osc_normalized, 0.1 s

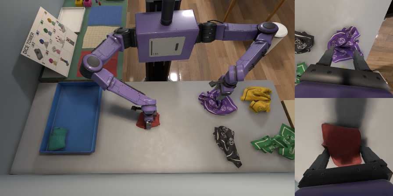R 475 -130 796, 7 -1 -100, -99 9 -7, 94. L 391 287 932, 0 0 -100, -99 12 0, 61. Base. Camera 766 -151 1757, -42 2 -91, 8 100 -1

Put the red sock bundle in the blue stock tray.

[0.000, 0.000, 0.000, 0.000, 0.000, 0.000, -0.79, 0.000, 0.000, 0.000, 0.000, 0.000, 0.000, -0.29, 0.000, 0.000, 0.000]
